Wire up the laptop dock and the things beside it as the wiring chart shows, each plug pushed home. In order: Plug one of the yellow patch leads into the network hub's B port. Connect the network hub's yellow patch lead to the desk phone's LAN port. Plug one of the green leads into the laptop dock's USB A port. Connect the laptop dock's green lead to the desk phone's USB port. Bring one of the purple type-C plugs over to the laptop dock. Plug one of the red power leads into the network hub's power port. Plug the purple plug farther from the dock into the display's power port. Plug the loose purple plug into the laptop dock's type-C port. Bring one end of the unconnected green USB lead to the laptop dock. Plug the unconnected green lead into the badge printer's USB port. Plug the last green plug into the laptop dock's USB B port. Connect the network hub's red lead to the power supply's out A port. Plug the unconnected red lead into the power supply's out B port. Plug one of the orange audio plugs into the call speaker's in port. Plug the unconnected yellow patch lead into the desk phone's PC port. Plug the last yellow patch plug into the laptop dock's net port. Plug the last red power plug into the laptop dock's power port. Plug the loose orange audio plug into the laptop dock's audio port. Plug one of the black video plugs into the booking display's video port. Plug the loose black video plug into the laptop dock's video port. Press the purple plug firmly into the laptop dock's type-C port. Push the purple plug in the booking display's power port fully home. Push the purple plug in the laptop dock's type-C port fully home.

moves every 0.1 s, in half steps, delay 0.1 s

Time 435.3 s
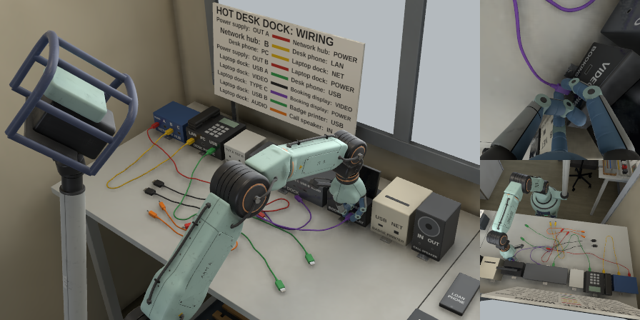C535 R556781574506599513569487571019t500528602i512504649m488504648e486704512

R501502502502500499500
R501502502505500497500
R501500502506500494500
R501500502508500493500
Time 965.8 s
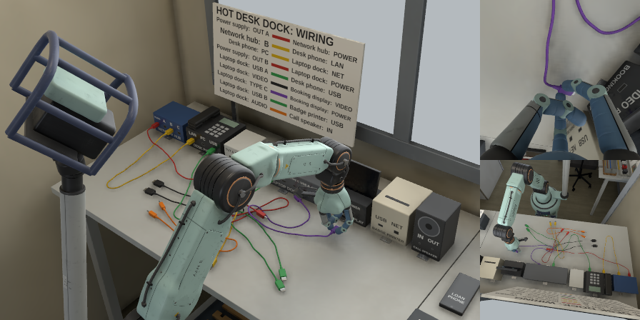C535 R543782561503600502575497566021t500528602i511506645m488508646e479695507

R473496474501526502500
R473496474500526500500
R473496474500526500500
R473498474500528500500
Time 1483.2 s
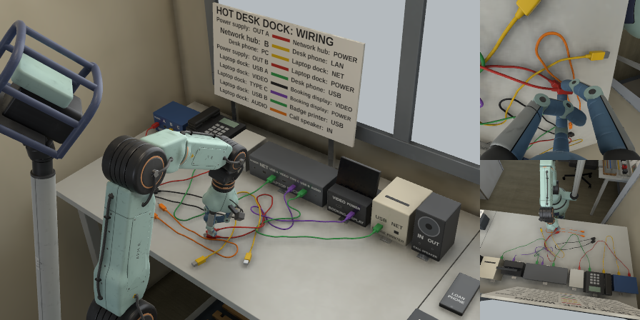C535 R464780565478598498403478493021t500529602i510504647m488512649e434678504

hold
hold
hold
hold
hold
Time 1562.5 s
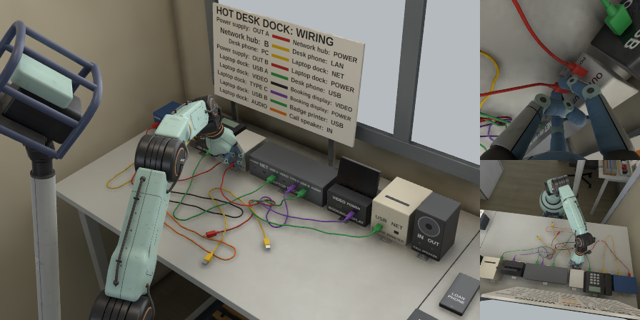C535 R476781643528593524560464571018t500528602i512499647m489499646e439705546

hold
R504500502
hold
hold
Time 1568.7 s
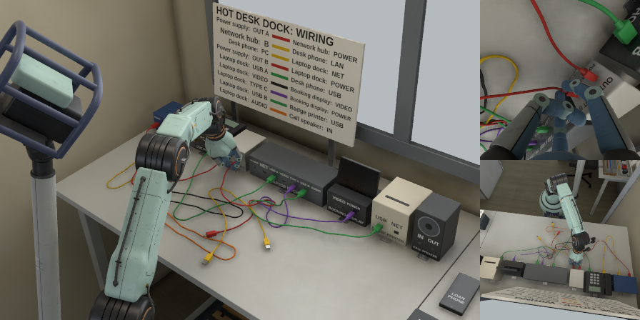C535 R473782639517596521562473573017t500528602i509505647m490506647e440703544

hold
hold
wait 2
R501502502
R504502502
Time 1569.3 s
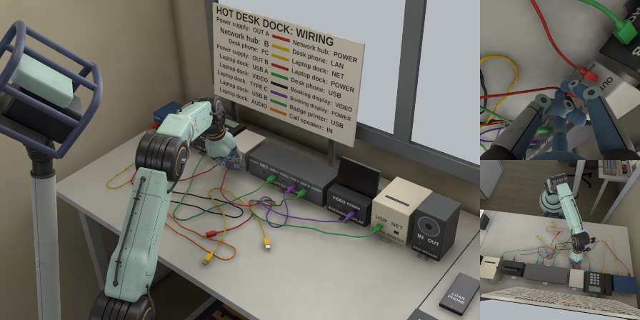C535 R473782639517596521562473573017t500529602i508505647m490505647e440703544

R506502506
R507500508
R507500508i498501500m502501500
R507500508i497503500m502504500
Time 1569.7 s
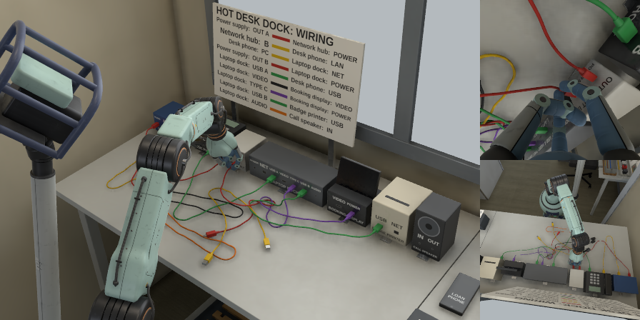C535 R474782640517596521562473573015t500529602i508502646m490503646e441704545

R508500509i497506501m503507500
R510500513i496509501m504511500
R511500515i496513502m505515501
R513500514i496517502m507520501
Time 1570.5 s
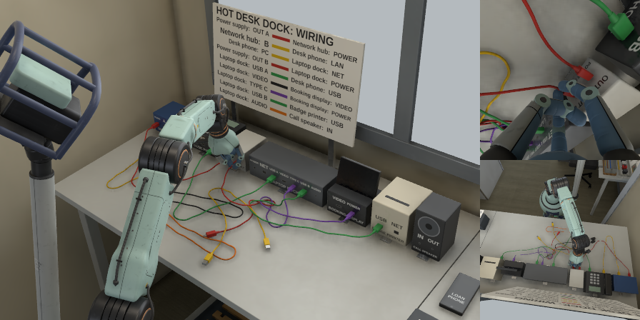C535 R475782642517597520563474574014t500529602i507501647m491501646e441707548

Ri499507500m502509501
R512502512i499512500m503514501
Ri497519501m503522502
R507500508i498522502m500524504
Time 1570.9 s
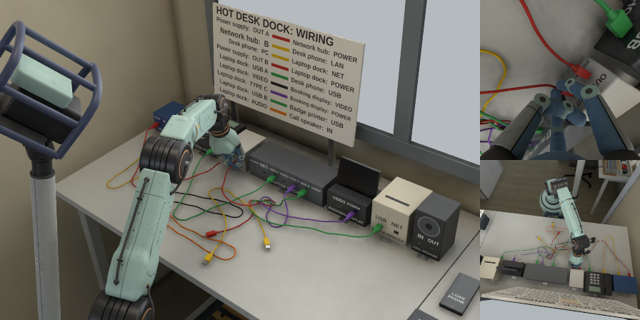C535 R476782642517597520563474573015t500529602i508497645m491498645e442708548

R501500502i498523504m498525505
R497500495
R496500493
R497500495
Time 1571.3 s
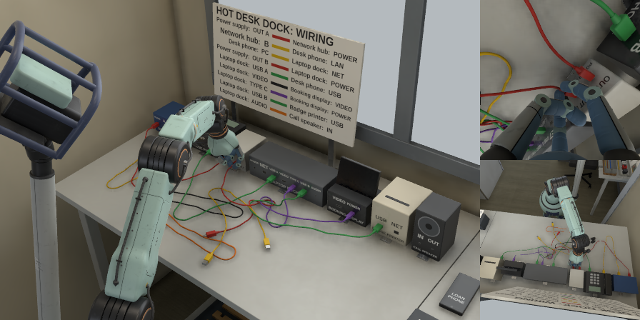C535 R474782641517596520563474573017t500529602i508506647m491506647e441705546

Ri498493498m501495498
R504500502i498485496m501488497
Ri497480494m502483495
Ri497491497m502493498
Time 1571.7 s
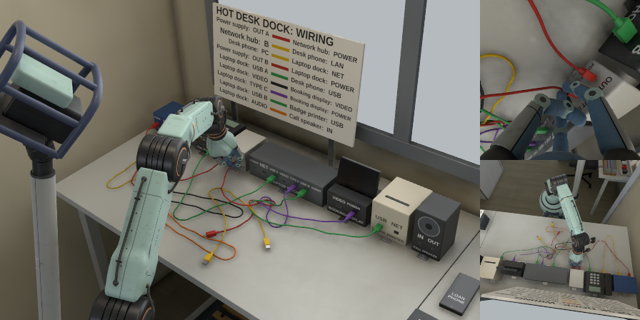C535 R474782640517596521562473573017t500529602i508506647m491506647e441704545

Ri498502500m501502501
Ri506511501m493511501
Ri508511501m492510501
hold
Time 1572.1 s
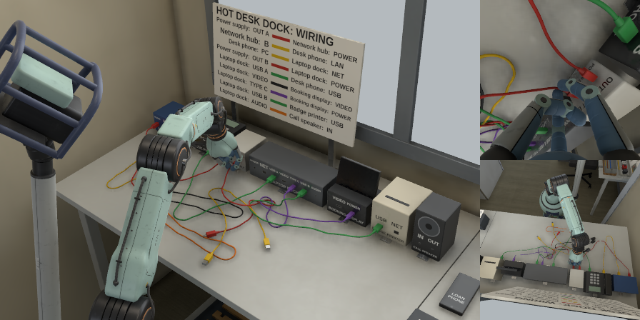C535 R474783640517596521562473573016t500528602i509501646m490502646e441704545

hold
Ri502502500
hold
hold
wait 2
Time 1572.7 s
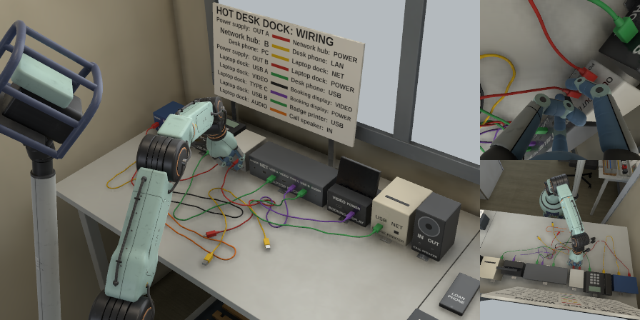C535 R474782640517596521562473573028t500529602i516509647m483509647e441704545

hold
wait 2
R495484496
R488468488
R471454470500496500500
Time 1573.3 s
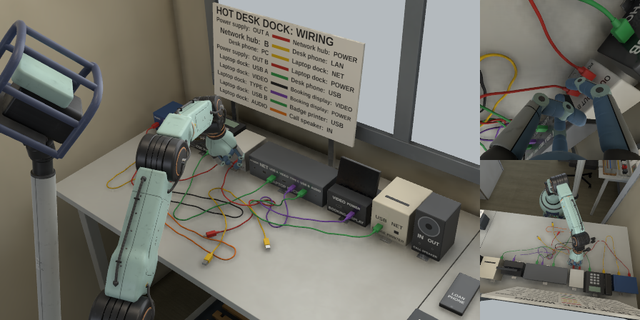C535 R473780639517596521562473573028t500529602i516509647m483509647e440703544

R452448454500486500500
R436458445498468501500
R429474446497452499500
R430488451496440500500
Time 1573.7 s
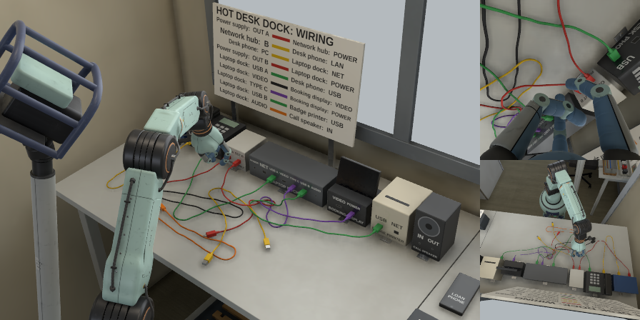C535 R462771629514596524549473583028t500529602i516509647m483509647e436693533

R431494452496432500500
R435498457497432502500
R438500457496432500500
R439504459496432500500
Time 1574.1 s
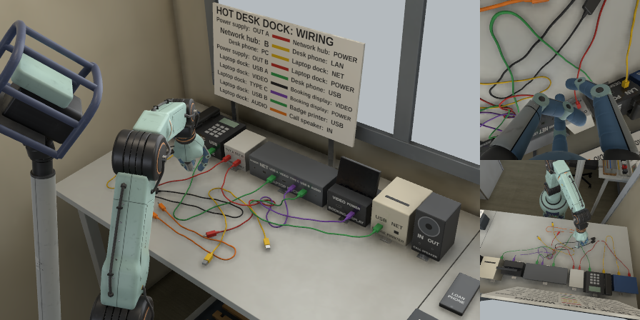C535 R446770619501597526502474597028t500528602i516509647m483509647e433685522

R434508458496432500500
R433516456496436500500
R433526456496442500500
R441540463497456499500
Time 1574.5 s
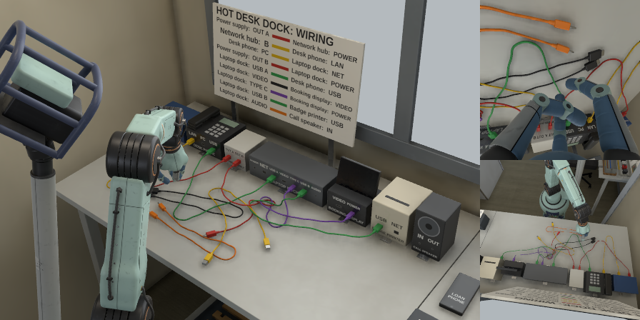C535 R431772609490597521455477586028t500529602i516509647m483509647e432682515

R456548472498474501500
R474542483498488501500
R489530493
R496514498
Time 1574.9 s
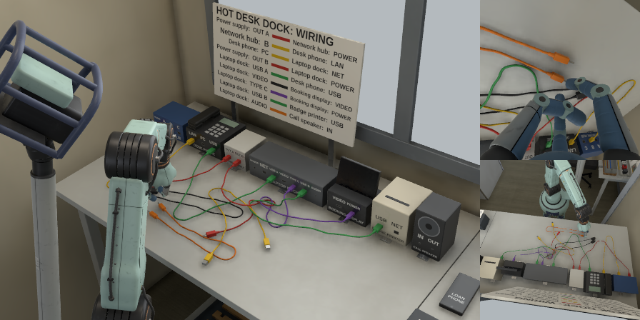C535 R423781604487598518440478577028t500528602i516509647m483509647e431681515

hold
hold
hold
R502502499
R503506498501502502500
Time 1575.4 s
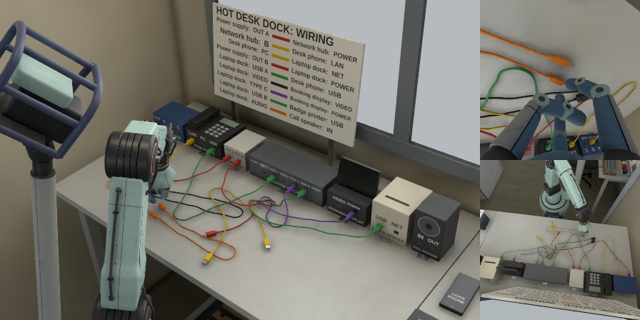C535 R422783604487598518440478577028t500529602i516509647m483509647e431682516

R504508495501504502500
R504506495500504500500
R504506495
R506508494500504500500
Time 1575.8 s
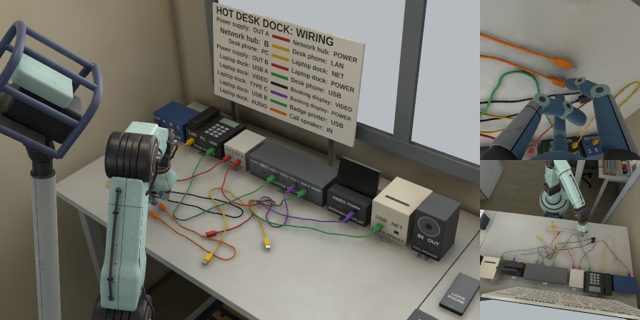C535 R423784603487597518442477579028t500529602i516509647m483509647e431682515

R506508494
R504508495500504500500
R502508496
R501510497
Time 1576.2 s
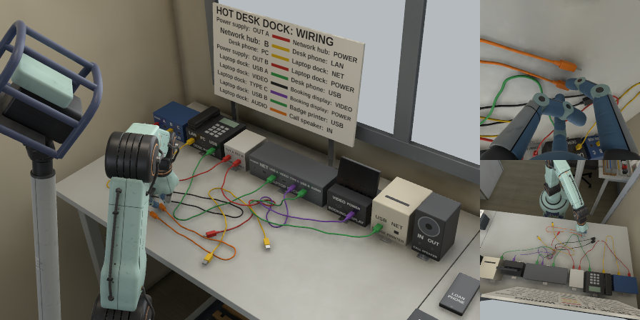C535 R424786602487597519445477580028t500528602i516509647m483509647e431681515

R502510499
R500510500
R500512500
R500512500
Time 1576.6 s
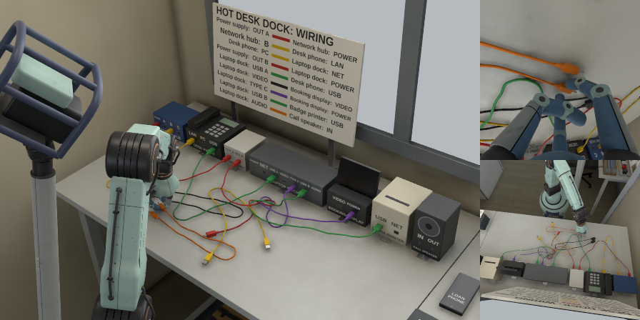C535 R424788601487597519445477580028t500529602i516509647m483509647e431682516

R500510500
R500510500
R500500500
Ri500500501m501500501
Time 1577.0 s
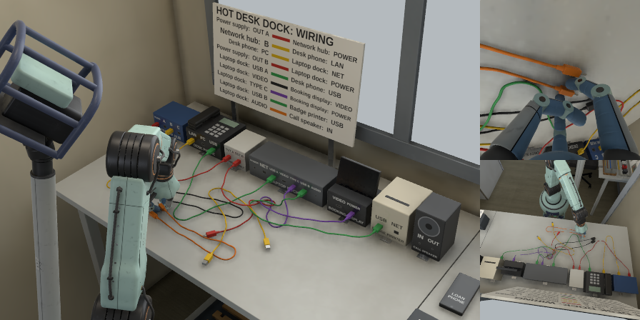C535 R424790601487597519445477580028t500528602i516510646m483510646e431682517

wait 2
Rm501500499
Ri500500499
hold
R500500500i501500499m499500500
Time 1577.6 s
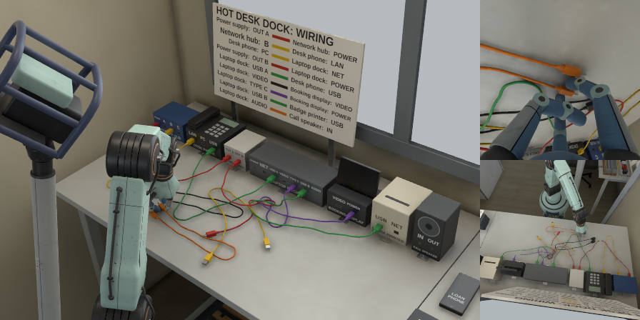C535 R424790601487597519445477580027t500528602i516510646m484509646e431682516

R500498500
hold
Ri500500501
Ri492495501m508496500
hold
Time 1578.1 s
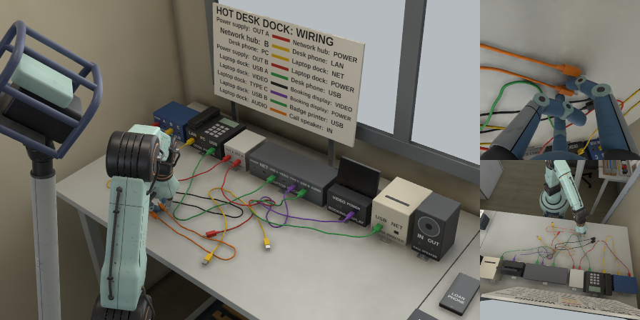C535 R424789601487597519445477580028t500529602i517510646m484509646e431682516

hold
Ri491495498m506497499
Ri488494496m509496498
Ri485493494m512495496
Ri483493492m515495494
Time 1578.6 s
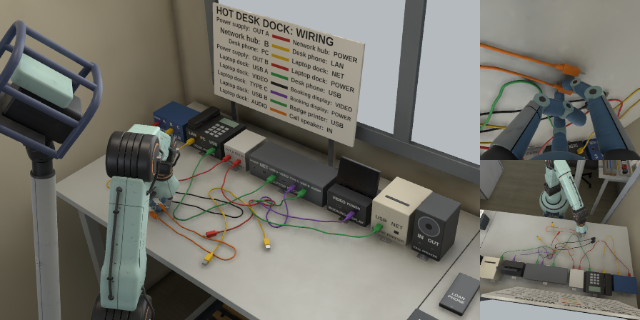C535 R424789601487597519445477580020t500529602i512506648m488505648e431682516

Ri481494489m518496492
Ri480495488m520497490
Ri480498488m521498488
Ri480501488m522500488
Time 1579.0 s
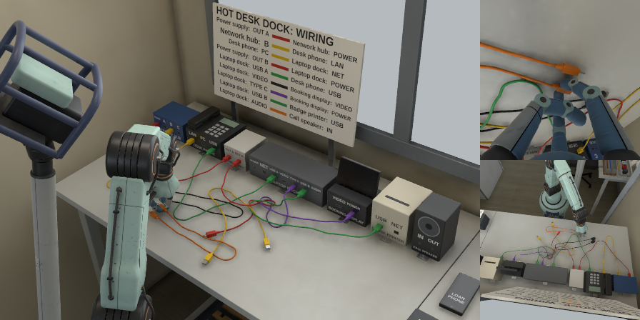C535 R424789602487597519445477580018t500529602i511503648m488504648e431682516

Ri478502488m523502488
hold
hold
hold
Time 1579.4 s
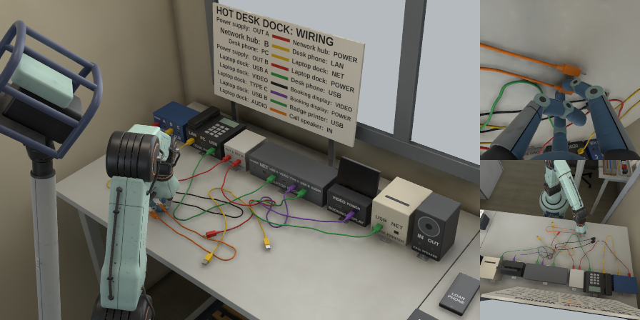C535 R424789601487597519445477580020t500529602i511506647m490507647e431682516

R502482503500504500500
R504460507500508500500
R507446508500512500500
R510440506500514500500
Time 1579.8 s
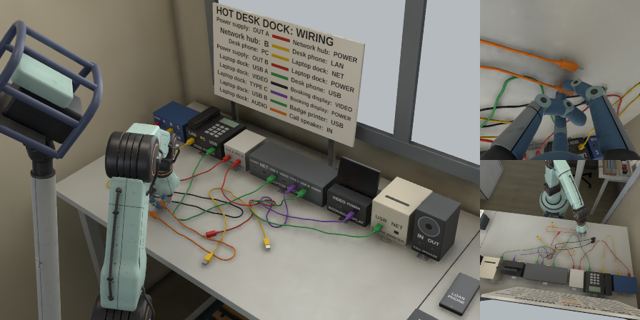C535 R425785602488597519447477582020t500529602i511507647m489507648e431681515

R518436503498518501500
R524432502500520500500
R532432500500524500500
R539434496500528500500
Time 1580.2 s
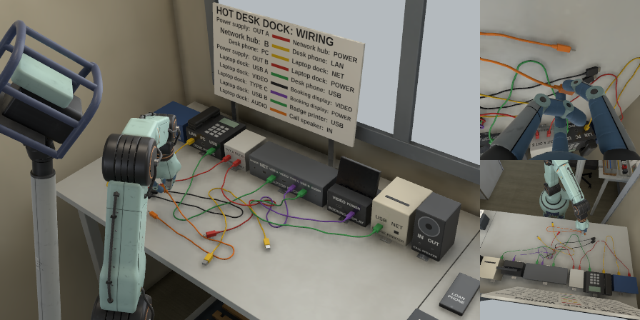C535 R429771603490597520458477588020t500529602i511507647m489508648e431679509

R543438491500532500500
R545442490500532500500
R548448491499532498500
R546458492499532498500
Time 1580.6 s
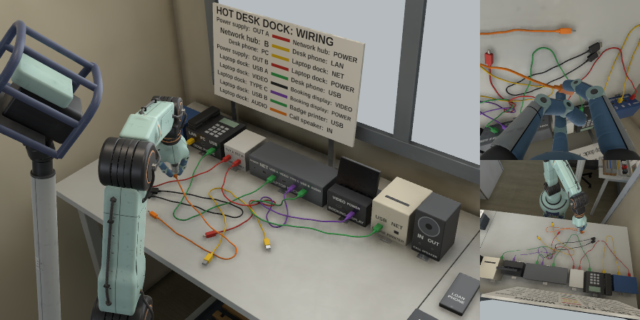C535 R438757601495597522480477595020t500528602i511507647m489508648e431678503

R543466494500528500500
R540470493500526500500
R535474493500524500500
R534476494500524500500
